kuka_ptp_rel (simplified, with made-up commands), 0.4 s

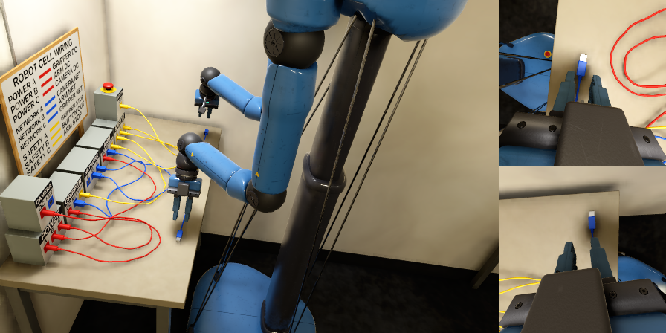R joints 40 -14 111 -15 -78 44, 305 -474 943, 9 -40 -91, -99 -13 -4, 24. L joints -46 -9 97 -17 -105 133, 290 92 889, 0 40 -92, 100 -1 0, 24. Torso joints 842. Base. Camera 161 927 1711, -5 -81 -58, -99 -5 15

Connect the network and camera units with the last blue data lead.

R: PTP_REL {A1 2.66, A2 3.63, A3 -12.61, A4 -2.81, A5 6.83, A6 5.81}
L: PTP_REL {A1 0.71, A2 0.15, A3 -1.37, A4 0.46, A5 0.80, A6 1.54}
